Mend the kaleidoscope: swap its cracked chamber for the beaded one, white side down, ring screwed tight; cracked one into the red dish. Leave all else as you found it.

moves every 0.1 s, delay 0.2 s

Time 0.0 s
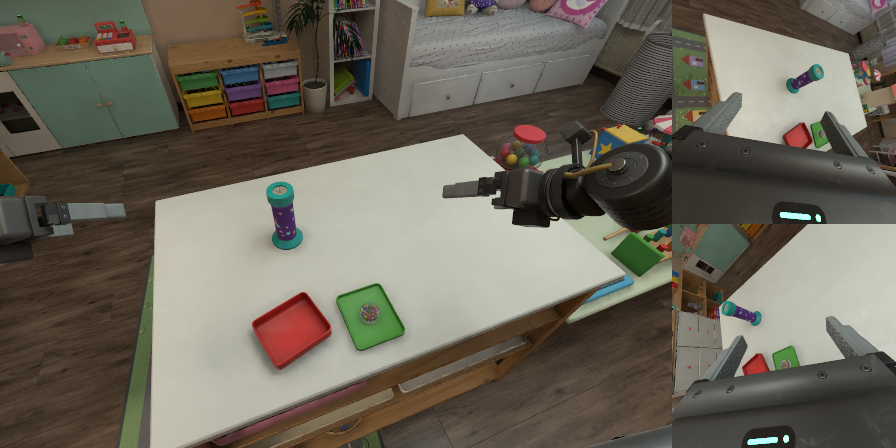C547 R559595353457564563589540521110e648559293 L413590335536562570591459490110e346568248

hold
B500500494
B500500480
R501500500 B500500461
R503500500 L503500501 B500500447
B500500441
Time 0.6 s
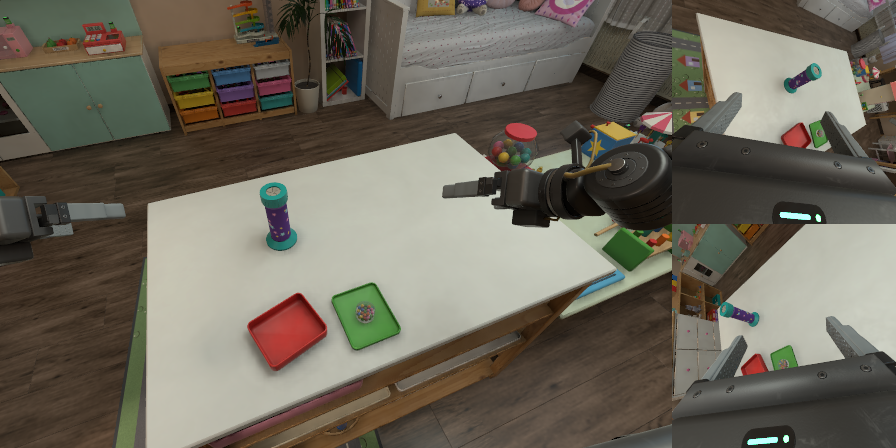C547 R559595353457564564589540521110e648559294 L413590335536562570591459490110e347568248

B500500442
R500500499 B500500452
B500500468
L498500499
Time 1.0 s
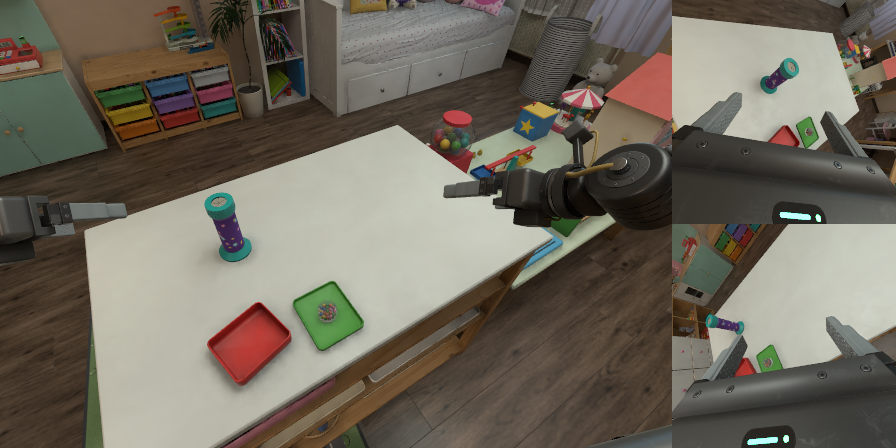C547 R559595352457564563589540521110e646559295 L413590335536562569591459490110e346569247

R497500500 L497500499
hold
hold
hold
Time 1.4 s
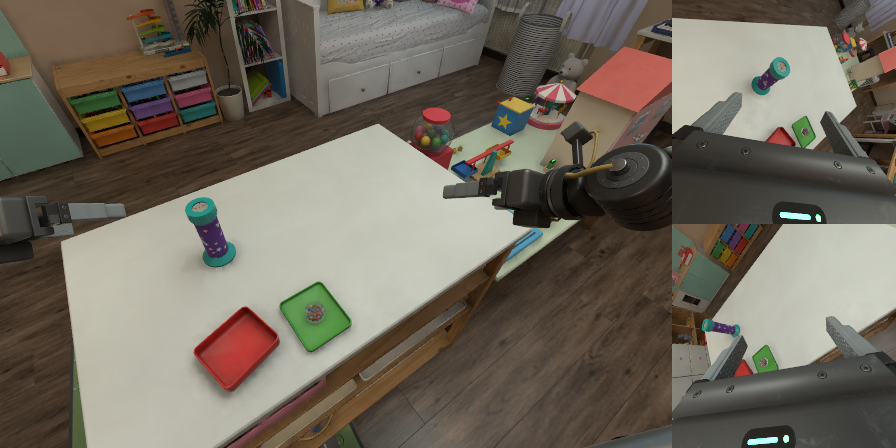C547 R559595352457564563589540521110e648559293 L413590335536562570591459490110e347568248

R499501501 L501500501
R487503507502497500500 L503502504499504503500
R474505514505493501500 L505506509497508506496
R461508521507489501500 L506509515496511508500e509496527
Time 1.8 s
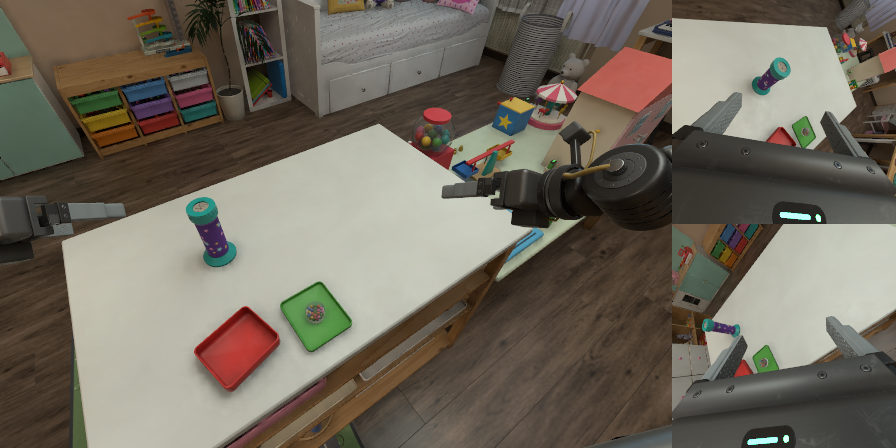C547 R557596354456563564589540522110e646560296 L413590336536563569591460489110e347569250

R454510526508487501500 L508511519495513510493e509491529
R450511527509487502500 L509510519495515511500e511486531
R450510526509487502500 L509510518494515511497e513485532
R450510525510487502500 L508510517494515511500e515484532
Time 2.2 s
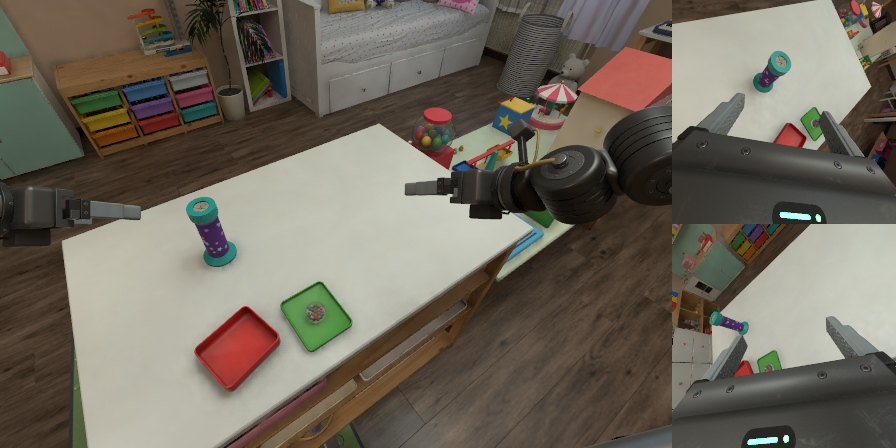C547 R537600364443555561582537543110e638569306 L417595343539574555592473471100e351566261

R449511524510486502500 L508511517495515511500e516480532
R449514521510486502500 L508510518495514511500
R448516518510487502500 L508510518495514511495e520478531
R448518514509487502500 L508510517495515511500e522476530
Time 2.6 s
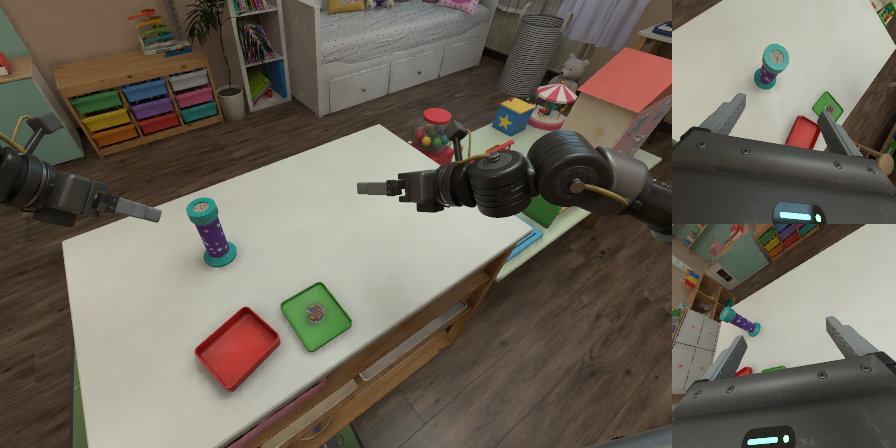C547 R518605373432547556572532561110e625582315 L420599349537582543588483456100e358559275

R448520511509487502500 L507509517495515511497e524475529
R447522507509487502500 L508510517495515511500e529477531
R448525504509487501500 L507510518495514511500e532475530
R450526501509487501500 L507509519495514511500e535474529
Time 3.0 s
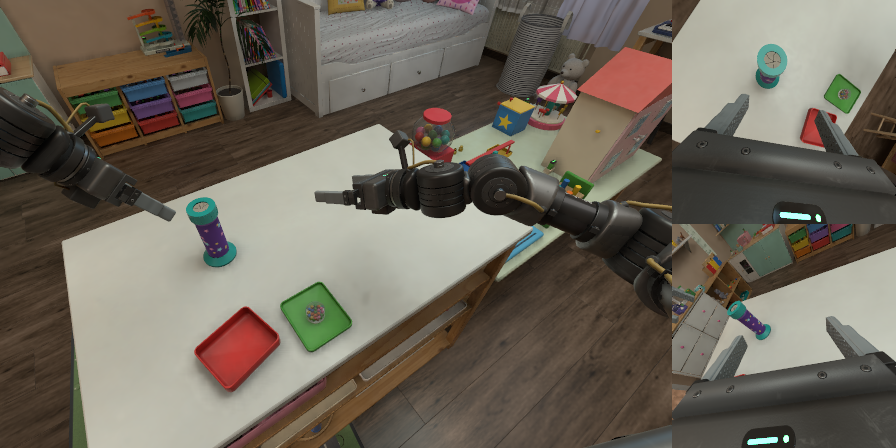C547 R494614379420538546557524579110e610594322 L424603358531591527577493436092e368548288

R451528498508488502500 L507509518495514511495e538476528
R452528495508489502500 L507509517495515511500e542479528
R452529494508489502500 L506510518495515511497e546481527
R452530493508488501500 L506510518495514511500e551483526
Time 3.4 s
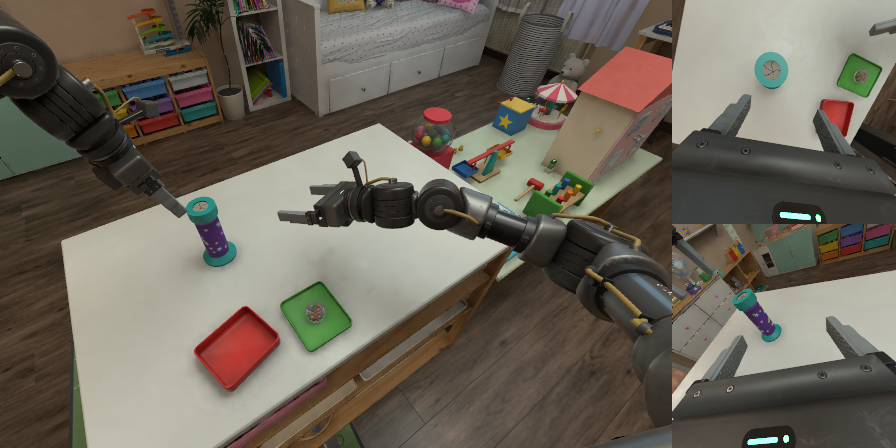C547 R476625378413532537544516589110e593603325 L426607365522596515564498423087e384538299

R452529494508488501500 L506509518495514511500e556486524
R453528494508489501500 L506509518495514510500e561491523
R456527494507490501500 L505508518495513510496e563498520
R464522494506492501500 L504506514496511509500
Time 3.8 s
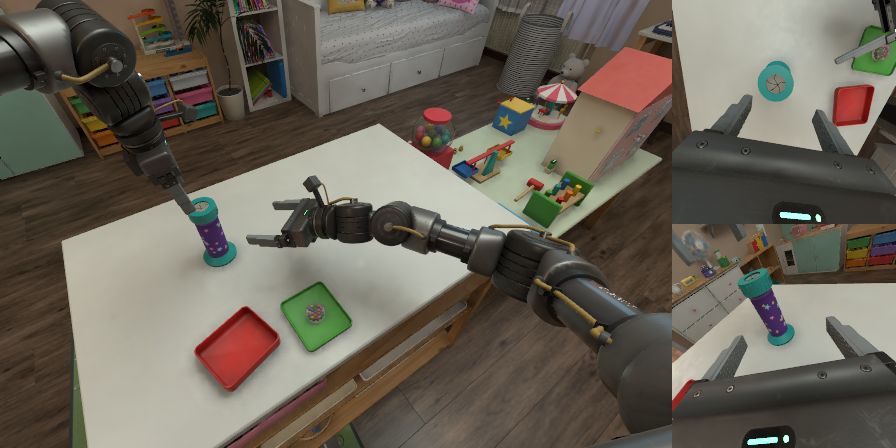C547 R453638375406526524526505596110e574608326 L429611373508600503545499411080e407533310

R474515496505494501500 L504503510498508506500
R487509498 L502502505499504503500
L500500502
hold
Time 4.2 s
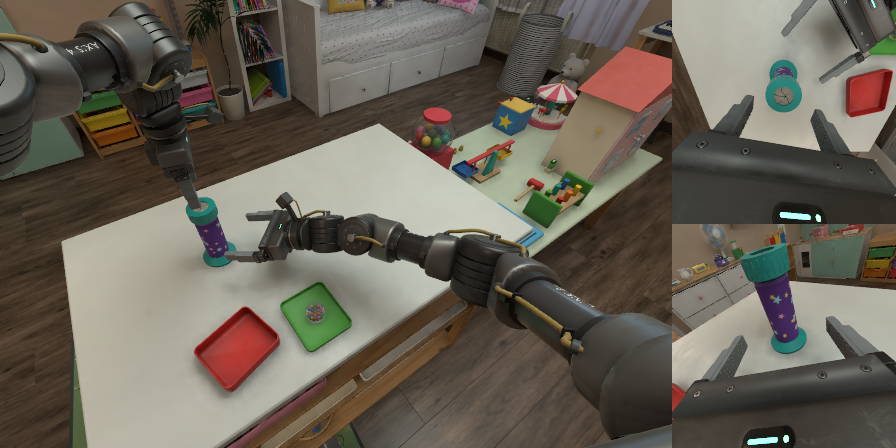C547 R444644374405524518519500598110e560609326 L430613377500600500536500407080e425535314

hold
R488503501500500500489 L500500500500514500500
R475506503500499500477 L500500500500529500500
R467507504 L499500500501535500500
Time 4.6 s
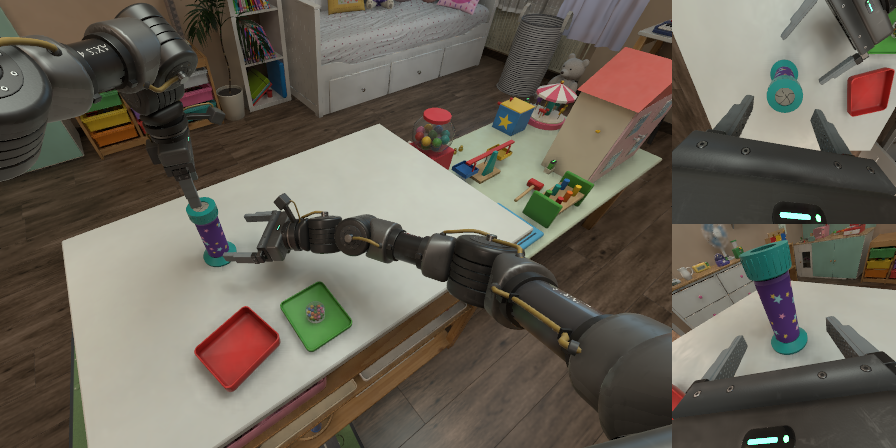C547 R443645374405524518519500598110e558609325 L430613377500600500529500404080e425535314

R468507505500500500471 L499500499500532500500
R471506504 L500500499500520500500
R476506503 L501500500500508500500
R486504502
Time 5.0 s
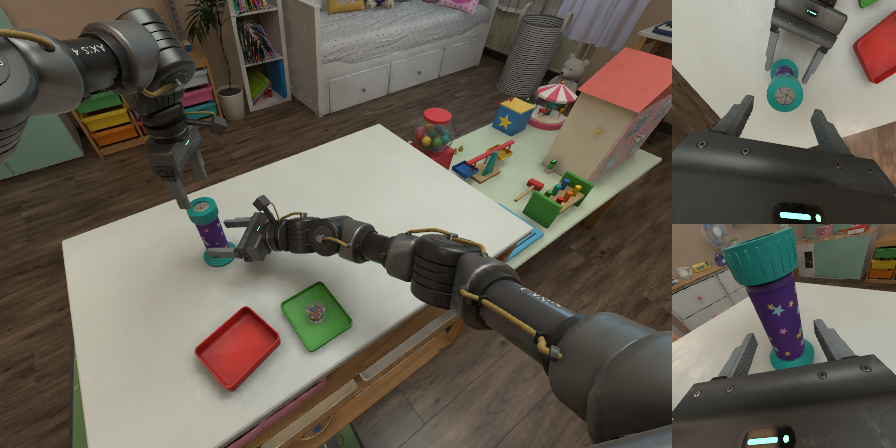C547 R430648376404524517518500598078e541607324 L430613377500600500487500401080e425532314

hold
hold
R501499500500501499460
R501500500500500500460
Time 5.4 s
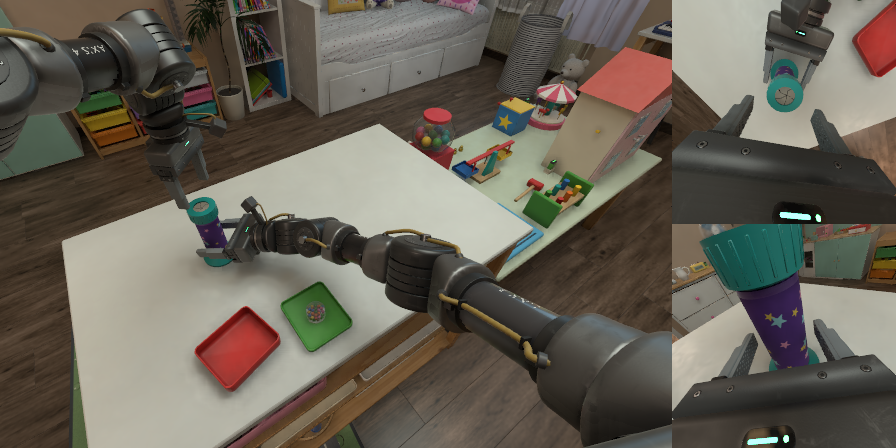C547 R426649377404524517518500598078e534605322 L430613377500600500486500401080e424532314

R500500500500500500460
R500500500500500500473
hold
hold
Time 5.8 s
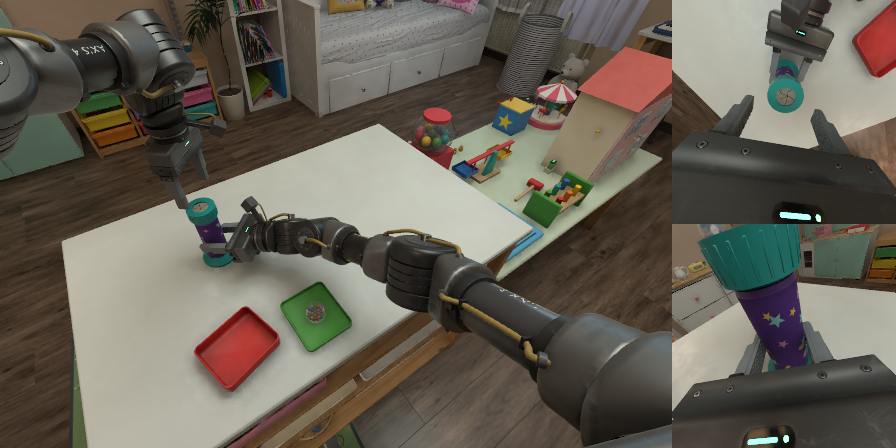C547 R426649377405524518518500598049e534605322 L430613377500600500486500401080e424532314

hold
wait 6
L501509499500500500497
L501519499
R500499500 L500525499
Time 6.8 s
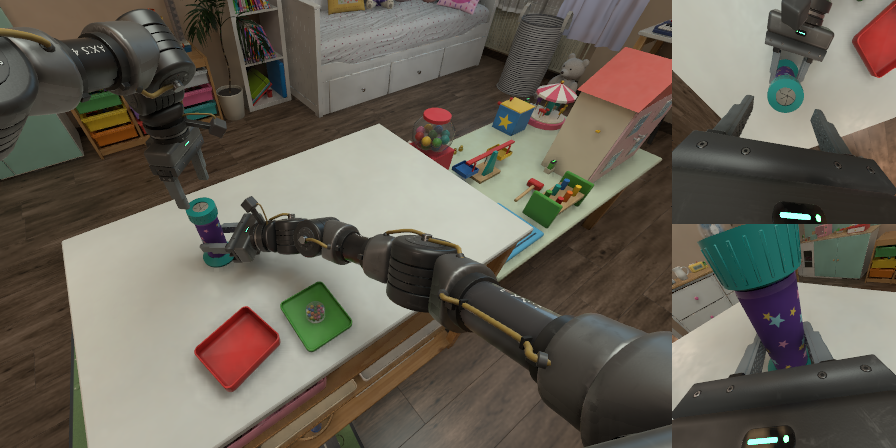C547 R426649377405524518518500598049e534605322 L430616377500600500486500401079e424532314

L500525500501500500496
L500523499
L500519499500500500500
L500511499
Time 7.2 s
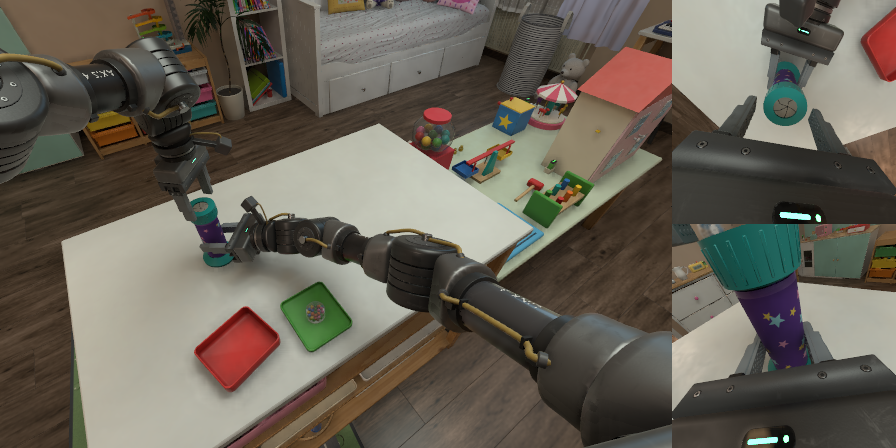C547 R426649377405524518518500598049e535605322 L430626376500600500486500401073e422538315

hold
hold
R500499499 L500499500500500500473
hold
hold
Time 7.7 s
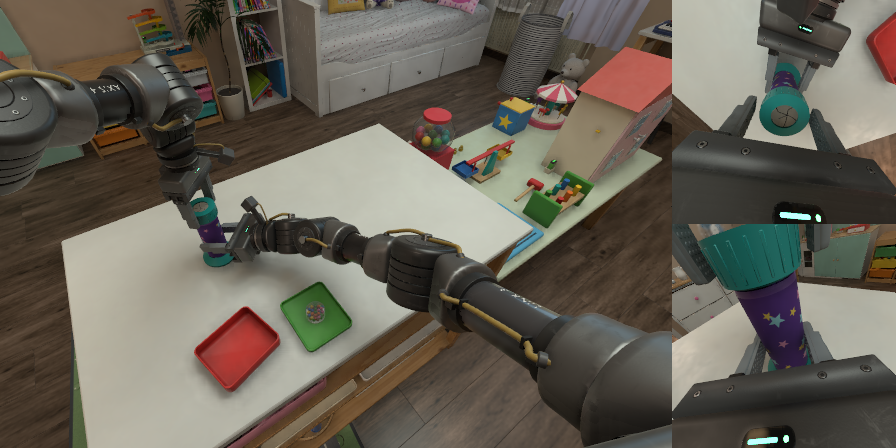C547 R426649377405524518518500598049e535605322 L430628376500600500486500401073e422540315

hold
hold
hold
hold
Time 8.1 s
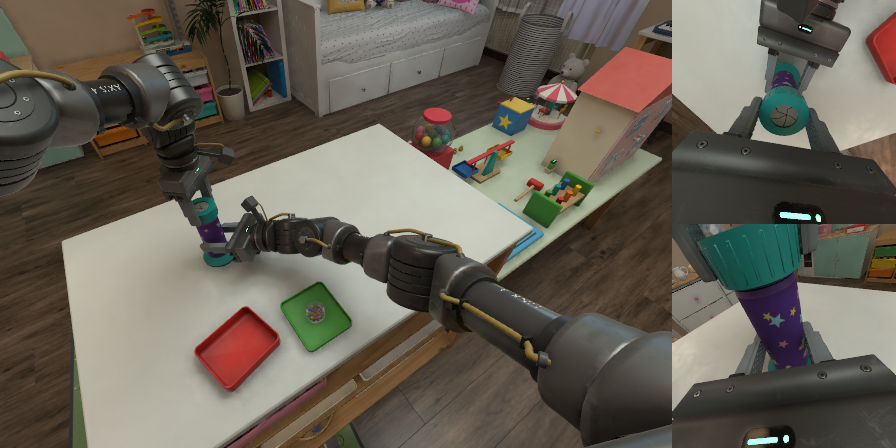C547 R426649377405524518519500598049e535605322 L430628376500600500486500401059e423540315

hold
L500500500501492500500
L500500500501484500500
L500499500501478500500
L500499501501475500500
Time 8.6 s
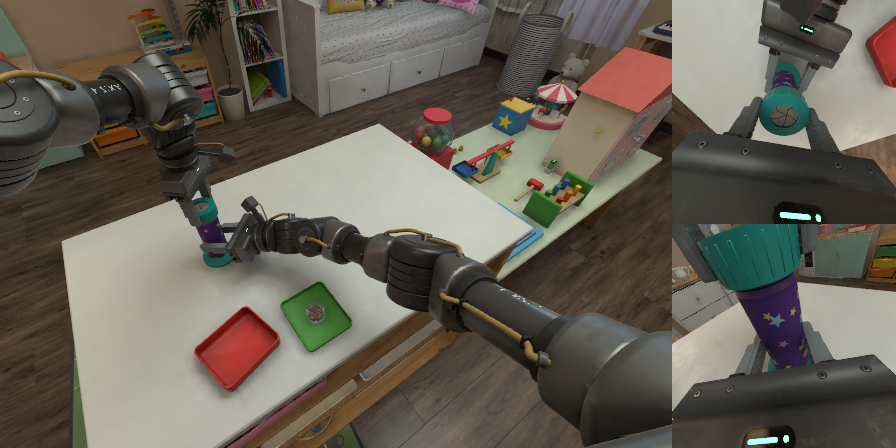C547 R426649376404524517517500598049e534605322 L430628376500600500499500400059e422541315

L500500501501464500500
L500500501501452500500
L500500501501445500500
L500499501501444500500
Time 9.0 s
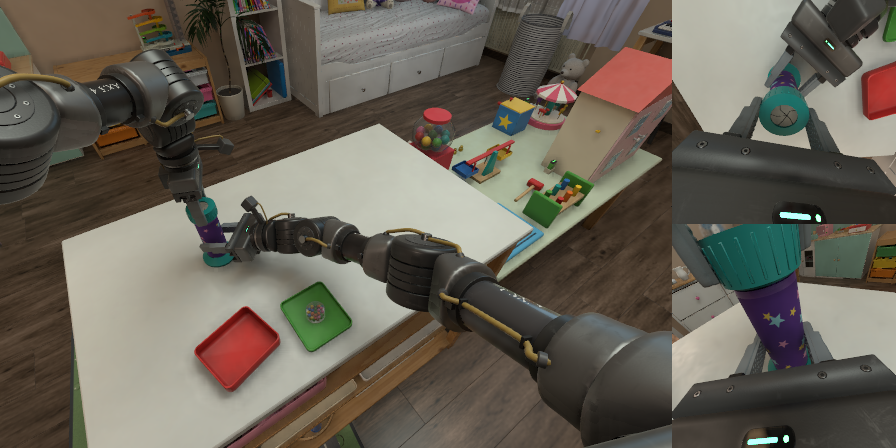C547 R426649377405524517518500598049e534605322 L430627376500600500543500410059e422543316

L501500501501444500500e501502500
L501499501501445500500
L500499501501444500500e500499499
L500500501501444500500e499498499
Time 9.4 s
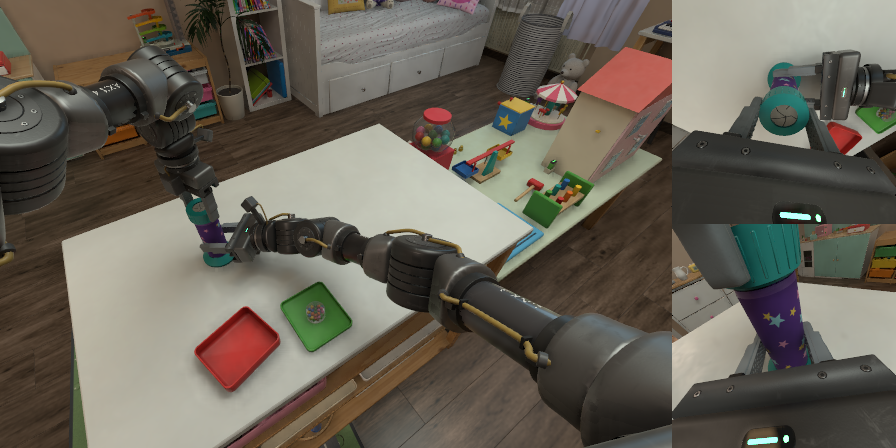C547 R426649377405524518518500598049e534605322 L430627376500600500597500478059e423546316

L500499501501444500500e499498499
L500499501501445500500e500499499
L500499500501445500500e500500499
L500500500501445500500e498499499
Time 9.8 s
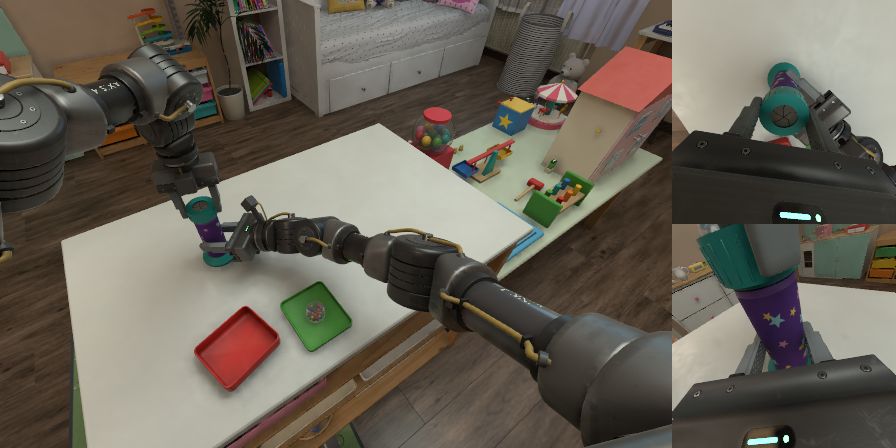C547 R426648377405524518518500598049e535605322 L430627376500600500589500546059e423545316

L500499501501444500500e500498499
L500500500500444500500e500500500
L500499501500445501500e502500501
L500499501501445501500e499500500
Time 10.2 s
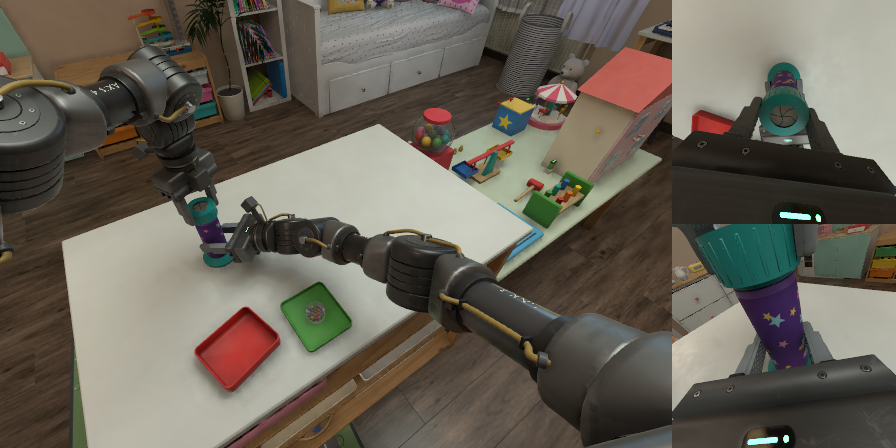C547 R426649377405524518518500598049e535605322 L430627376500600500529500596059e423545316

L500499500501444500500e498500499
L500500500501445500500e499499499
L500499500500445500500e501499500
L500499501500445500500e501498500
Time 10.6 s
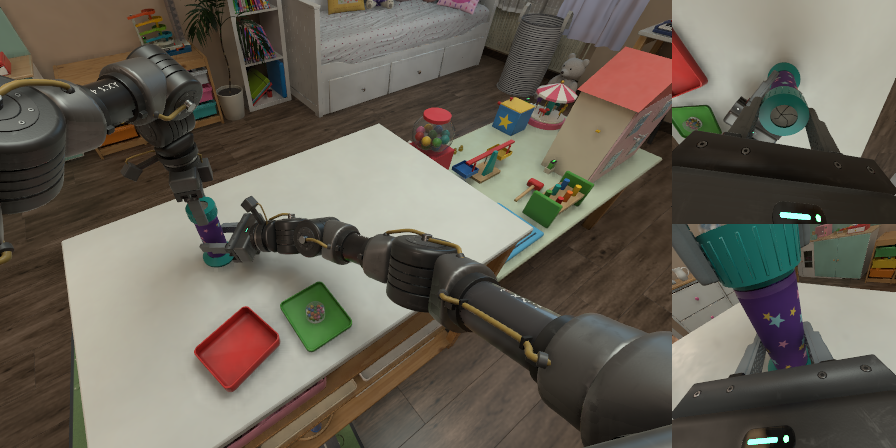C547 R426649377405524518518500598049e535605322 L430627376500600500444500583059e423545316

L500499501500445500500
L500499500501444500500e498500499
L500500500501445500500e497499499
L500500500500444500500e499498500
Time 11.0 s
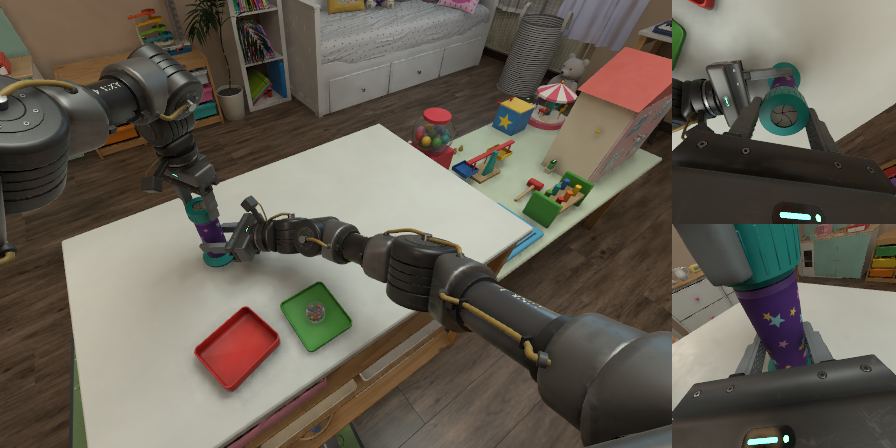C547 R426649377405524518518501598049e534605322 L430627376500600500404500528059e423546316

L500499500500444500500
L501499501500448500510e501503501
L501500501501466500500
L500500500
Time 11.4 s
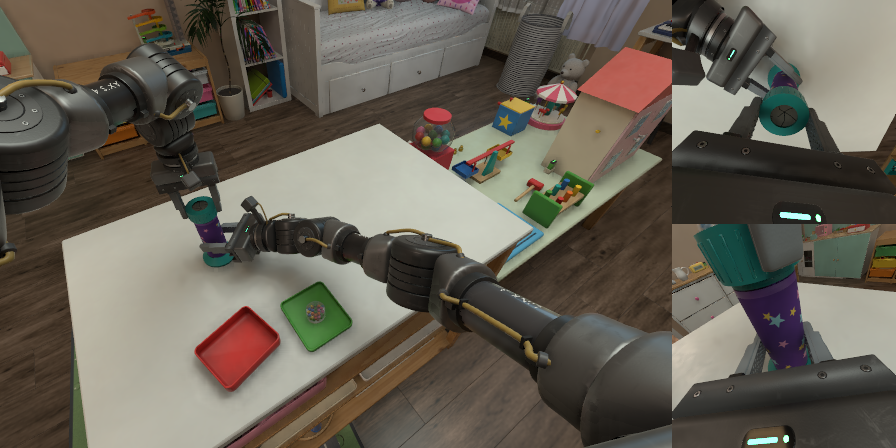C547 R426649377405524518518501598049e535605322 L430627376500600500412500452059e423546316

L500499499500498500500
L500500499500504500500
L501500500500523500500
L500500500500543500500
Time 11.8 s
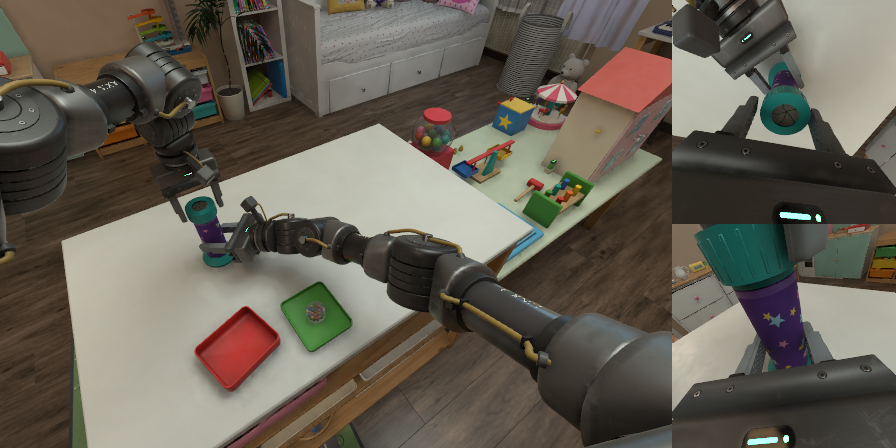C547 R426649376405524518518500598049e535605322 L430627376500600500416500446069e423546316

R500499500 L500499500500553500500
L500499499500556500500
L500499499500555500500
L500499499500556500500e499494499
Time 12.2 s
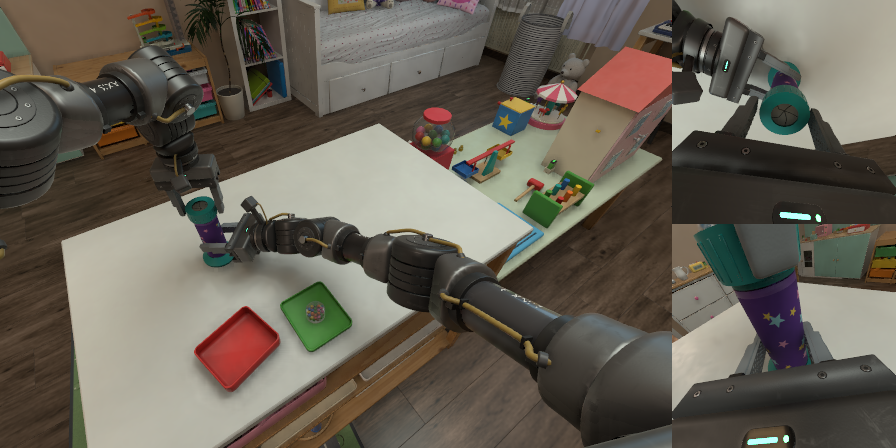C547 R426649377405524518518500598049e535605322 L430627377500600500400500509069e422542315

L500500500500556500500e501499500
L500500500500555500500e500501500
L500500500500555500500e500501500
L500499500500556500500e500499500
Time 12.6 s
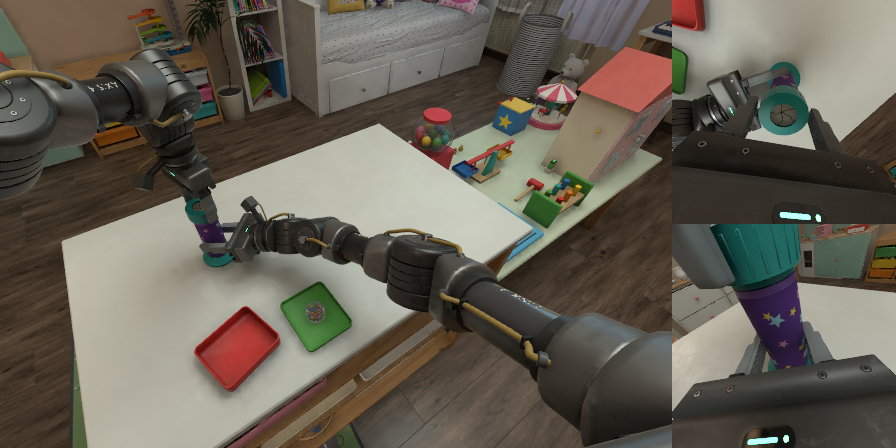C547 R426649377405524518518500598049e535605322 L430627376500600500437500577069e422541315

L500499500500555501500e500498500
L501500499500555501500e500499500
L501500499500555500500e499501500
L500500500500555500500e499501500
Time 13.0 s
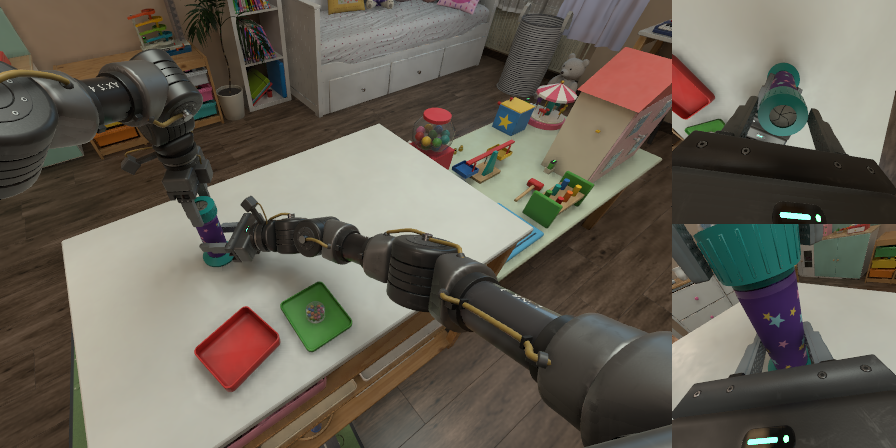C547 R426649377405524518518500598049e535605322 L430627376500600500512500599069e422541315

L499499500500556500500e499501500
L500500500500556500500e500500500
L500500500500556500500e500500500
L501500499500556500500e500500500
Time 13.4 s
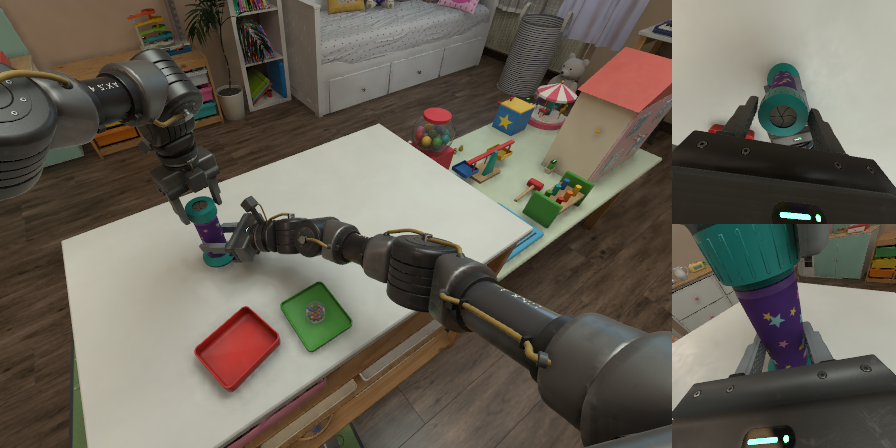C547 R426649377405524518518500598049e535605322 L430627376500600500579500561069e422541315

L501499500500556500500e499500500
L500499500500556500500e499500500
L500500500500555500500e500500500
L500500499500555500500e500500500
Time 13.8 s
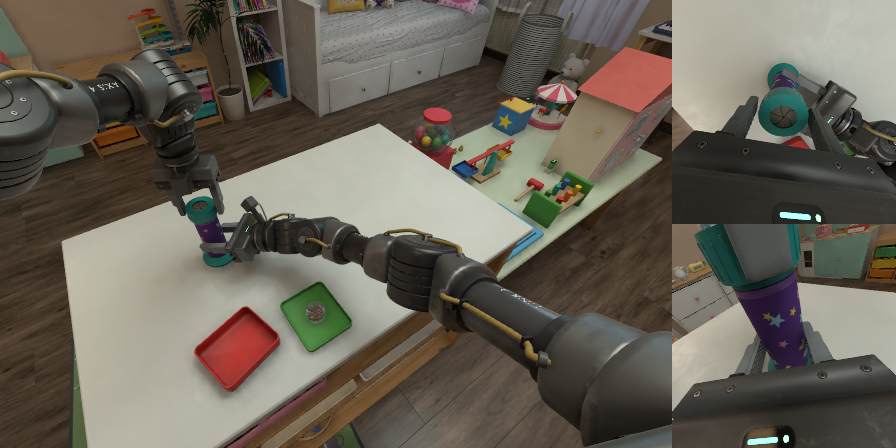C547 R426649377405524518518500598049e535605322 L430627377500600500599500485069e422541315

L500499499500555500500e500500500
L500499500500556500500e500500500
L500500500500555500500e500500500
L500500500500555500500e500500500
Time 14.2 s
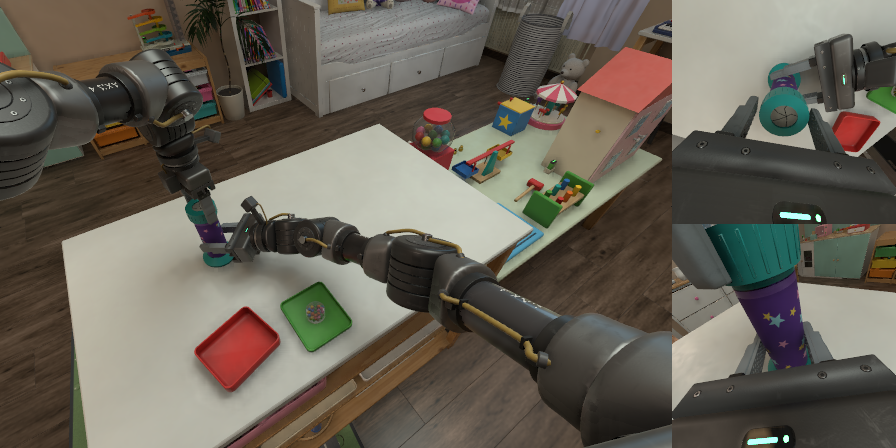C547 R426649377405524518518500598049e535605322 L430627376500600500558500419069e422541315

L500499500500556500500
L500499500500552500500e500495499
L500499499500534500500
hold
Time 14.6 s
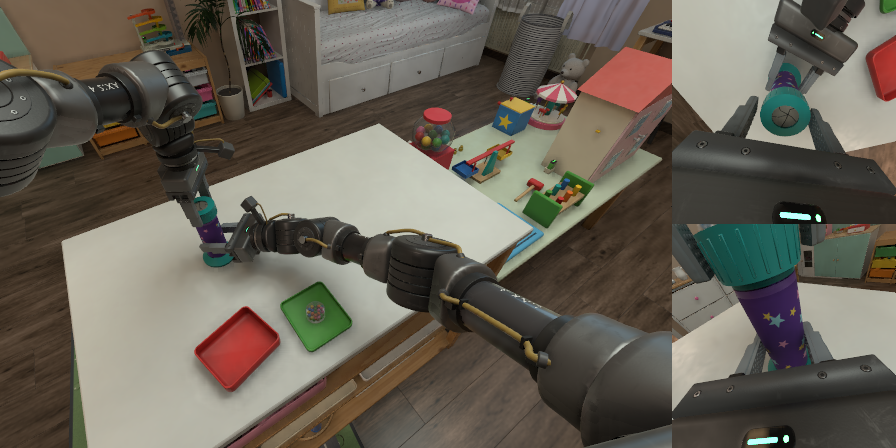C547 R426649377405524518518500598049e535605322 L430627377500600500484500401069e422539315

hold
L500500500500500500477
hold
hold
hold
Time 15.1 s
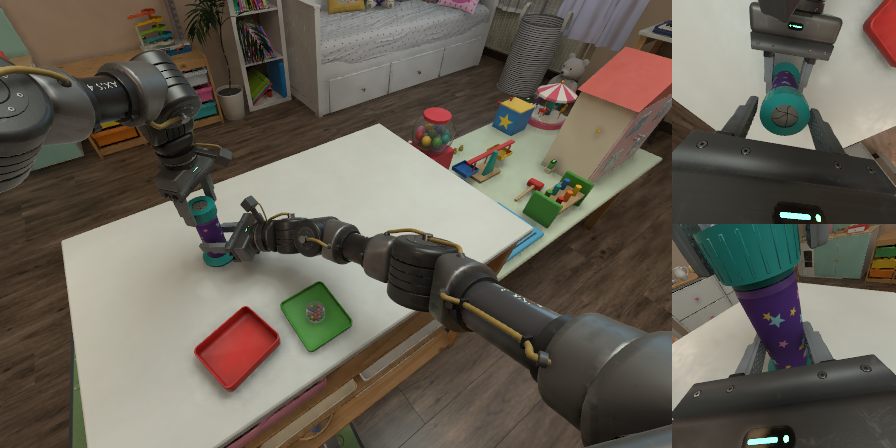C547 R426648377405524518518500598049e535605322 L430627376500600500473500404068e422539315

hold
hold
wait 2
L501499500501477500500
L501499500501455500500
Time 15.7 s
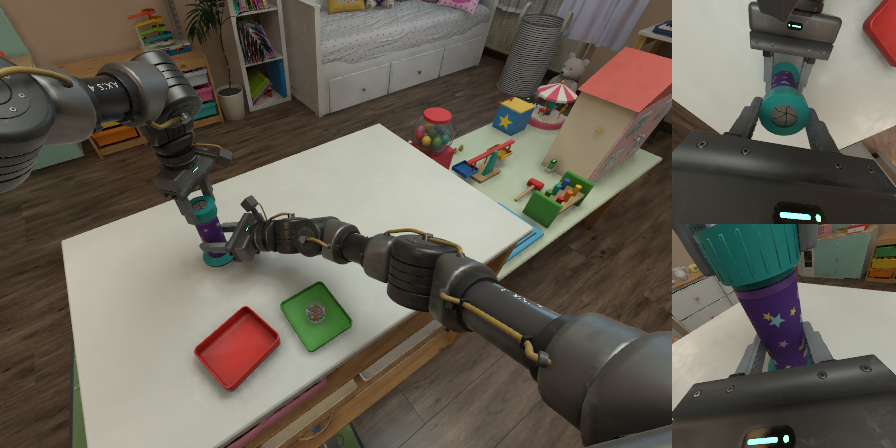C547 R426648377405524518518500598049e535605322 L430627376500600500475500403058e422539315

L501500500500445500500
L500500501500445500500
L500500501501445500500
L500499500501444500500e499504500
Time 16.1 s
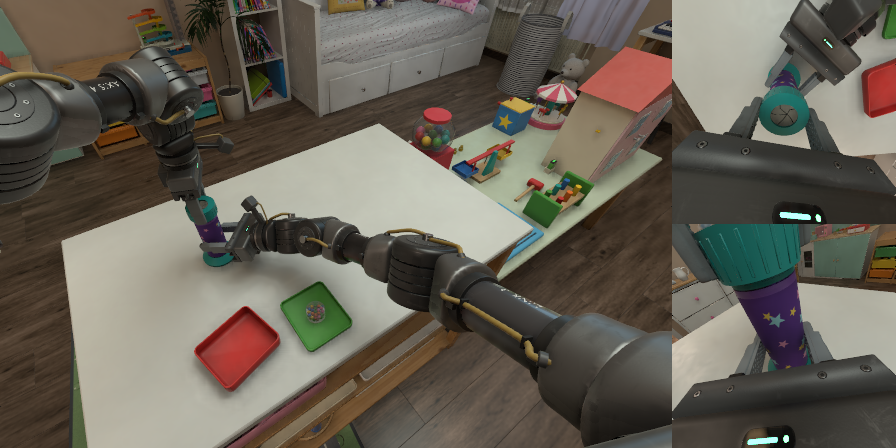C547 R426648377405524518518501598049e535605322 L430627376500600500541500409058e423543316

L500499500501444500500
L500499500501444500500e500499499
L500500501501445500500e500498499
L501499501501444500500e500498499
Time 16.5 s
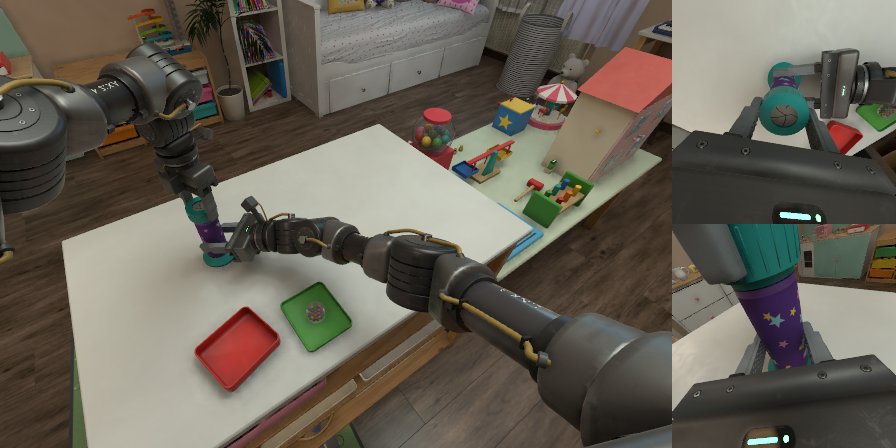C547 R426649377405524518518500598049e535605322 L430627376500600500594500466058e423545316

L500499501501444500500e501500499
L500499501501444500500e498500500
L500499501501445500500e499497499
L500499501501445500500
